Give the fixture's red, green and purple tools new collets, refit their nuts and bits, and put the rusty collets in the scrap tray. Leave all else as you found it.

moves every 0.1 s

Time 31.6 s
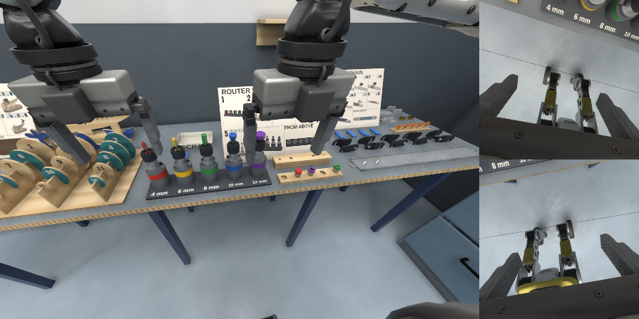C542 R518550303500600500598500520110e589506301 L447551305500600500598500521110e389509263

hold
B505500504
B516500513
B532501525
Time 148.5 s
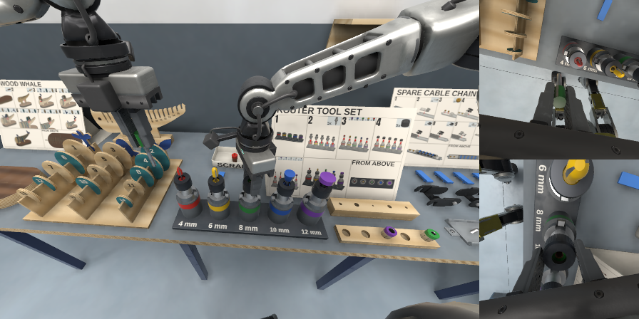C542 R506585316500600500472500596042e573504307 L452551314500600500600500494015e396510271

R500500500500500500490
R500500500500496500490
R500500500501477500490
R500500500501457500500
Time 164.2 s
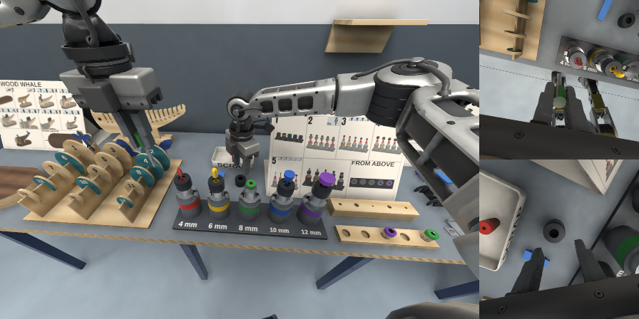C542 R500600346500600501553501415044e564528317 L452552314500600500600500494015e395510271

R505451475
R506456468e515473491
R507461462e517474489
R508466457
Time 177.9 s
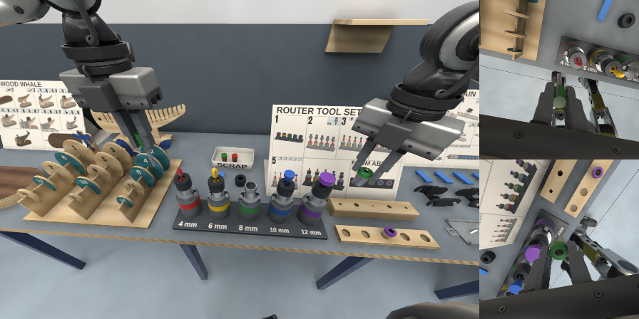C542 R559563307500600500563500423023e620535273 L452552314500600500600500494015e395510271

R445487509e466488557
R445487509e462486552
R445487509e458479545
R445487509e458471536
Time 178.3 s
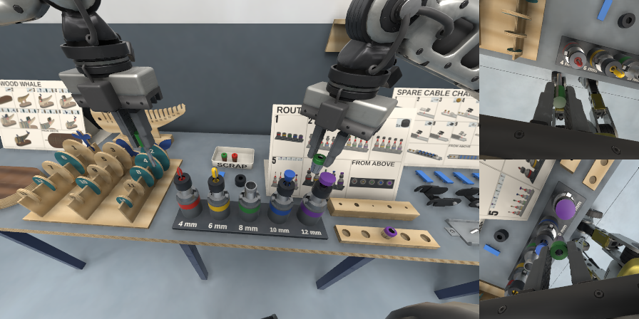C542 R536558311501600500563500423023e604528296 L452551314500600500600500494015e396510271

R445489509e455475532
R445497509500500501500e453484529
R446507509e454492525
R455523508
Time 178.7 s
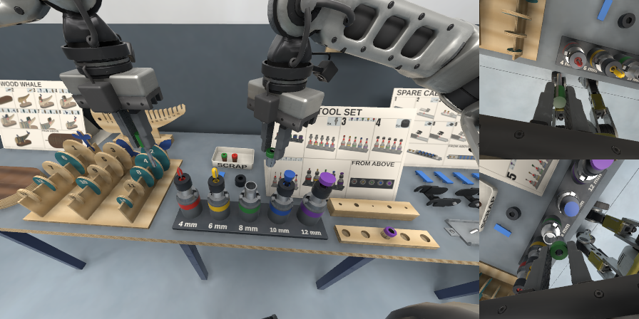C542 R513558315501600500563499422023e585520309 L452552314500600500600500494015e396510271

R467537506
R482539503
R493532502
R499518501
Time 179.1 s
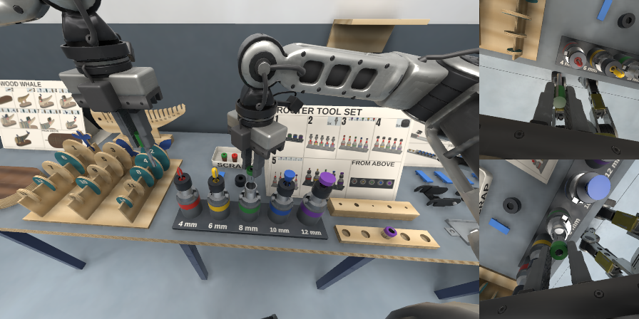C542 R506573316500600500563500422023e577526313 L452552314500600500600500494015e396510271

R501506500
hold
R500500500
R500501500
R500509501
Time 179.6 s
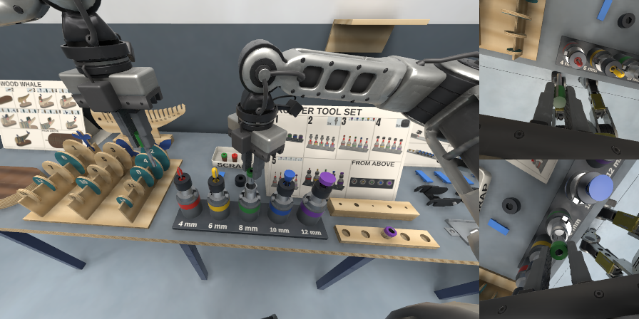C542 R506573316500600500563500422023e577527313 L452552314500600500600500494015e396510271

R501517501
R501520500
R501518500
R500514500
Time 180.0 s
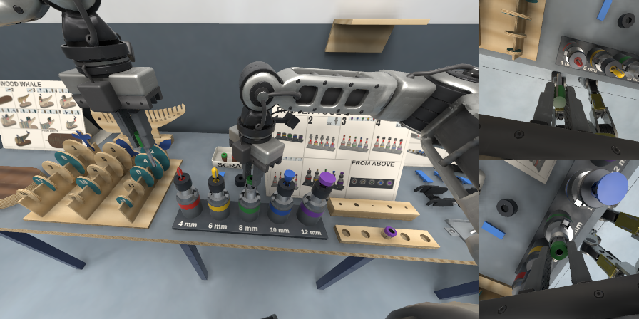C542 R506581316500600500563500422023e578531313 L452552314500600500600500494015e395510271

R500510500
R500505500
hold
R500500500
hold
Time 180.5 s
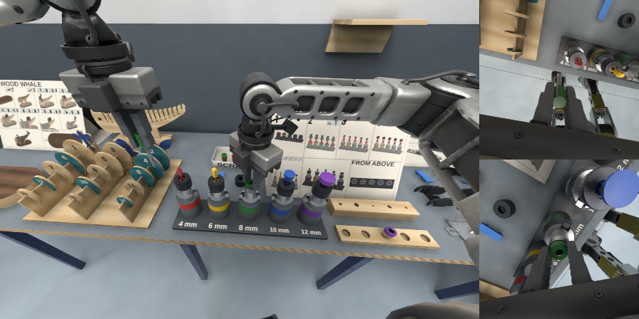C542 R506584316500600500563500422023e578532313 L452552314500600500600500494015e396510271

R500500500500500500517
hold
hold
hold
R500498500
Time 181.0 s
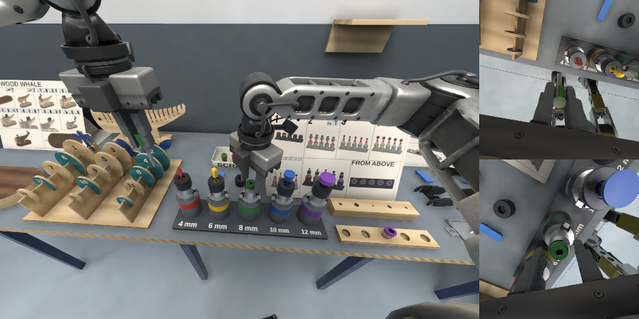C542 R506584316500600500563500423040e578532313 L452552314500600500600500494015e396510271

R500486500
R499474503500500500518
R497478517500502500500
R494491533500504500500
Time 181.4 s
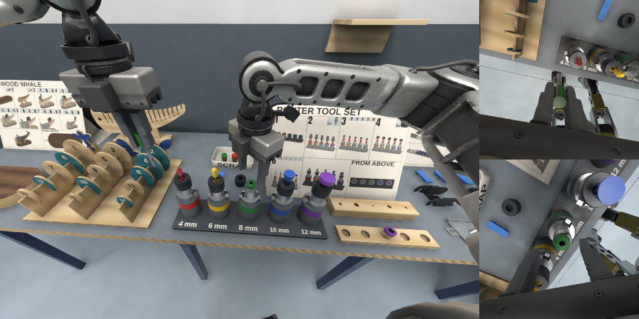C541 R505576319500600500562500422058e577529314 L452552314500600500600500494015e396510271

R491507545500505500500e485501505
R490521548500505500500e482505506
R491531545500505500500e482512506
R493538540501505500500e481519506
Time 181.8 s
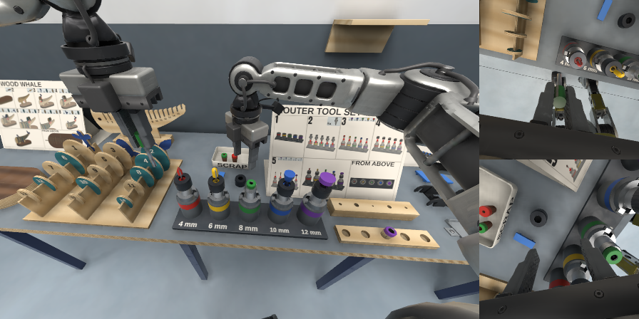C541 R502583338500600499556499417058e570531316 L452552314500600500600500494015e396510271

R494546532501504500500e485522505
R496550522501503500500
R498544512
R499534505
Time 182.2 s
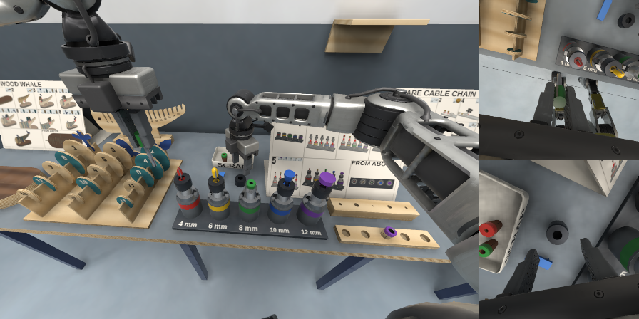C542 R500602348500600500552499415058e564540317 L452552314500600500600500494015e396510271

R499519501
R500507500
hold
hold
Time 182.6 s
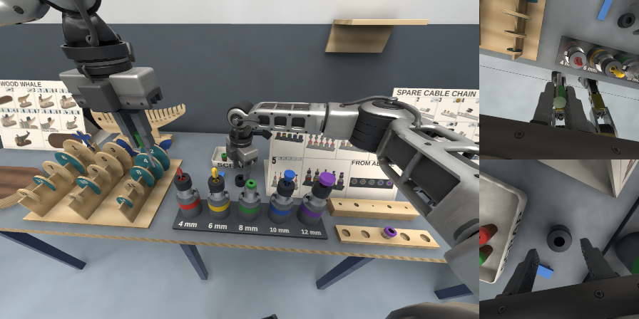C542 R500607349500600500553500415058e564543317 L452552314500600500600500494015e395510271

R500508500
R500516500
R500522499
R500522500
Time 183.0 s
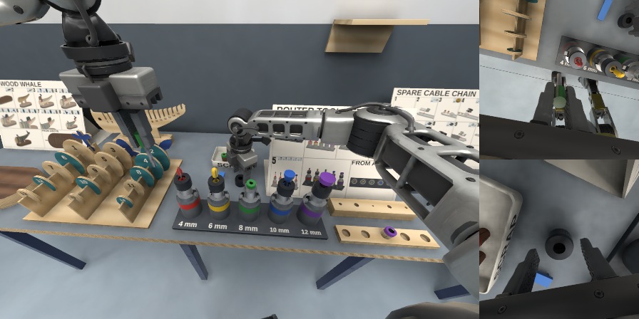C542 R500614349500600500553500415058e563546317 L452552314500600500600500494015e395510271

R500519500
R500514500
R500508500
hold
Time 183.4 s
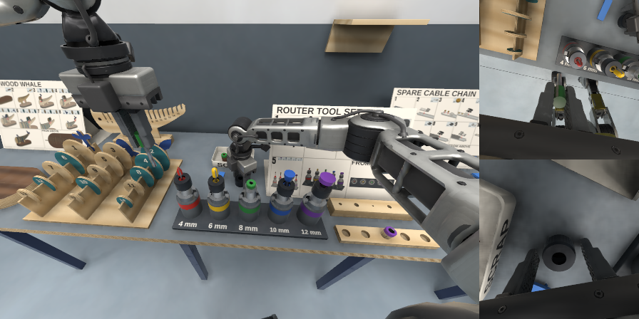C542 R500619349500600500553500415058e563549316 L452552314500600500600500494015e395510271

hold
R500499500500500500460
R500499500500500500460
R500500500500500500460
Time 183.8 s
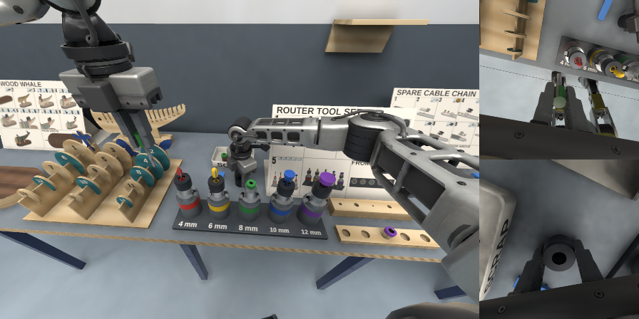C542 R500619349500600500553500415040e563549316 L452552314500600500600500494015e396510271

R500500500500500500490
R500500500500500500490
R500500500500500500490
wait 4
R500485500
R500469499500499500500
R500454498500495500500
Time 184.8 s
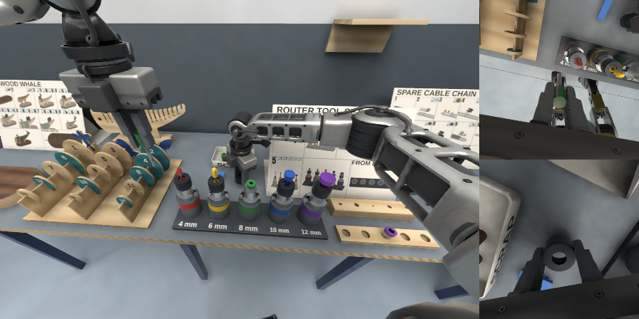C542 R500613348500600501553500415040e564546317 L452552314500600500600500494015e396510271

R501449495499491500500
R501453493500486500500
R502465491500482500500
R502478491500481500500
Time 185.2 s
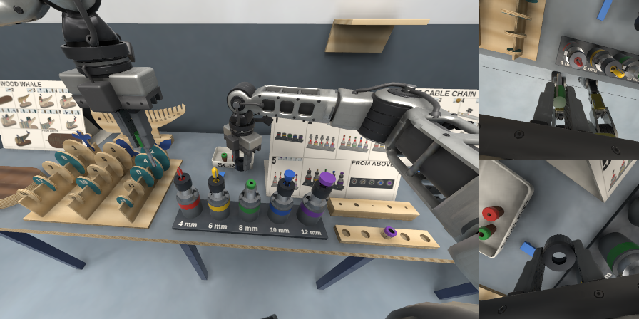C542 R500594346500600500568501427040e567537317 L452552314500600500600500494015e396510271

R502487491500480500500
R502492490500480500500
R502493490500481500500
R502494490499481499500
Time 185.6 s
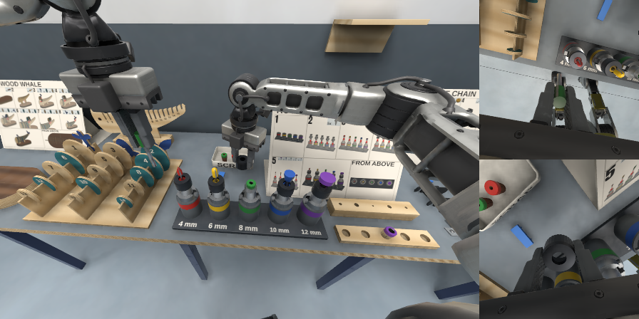C542 R501590342499600500586501450040e569535316 L452552314500600500600500494015e395510271

R502494491499480499500
R502493491500480500500
R502493490500480500500
R502493490500481500500
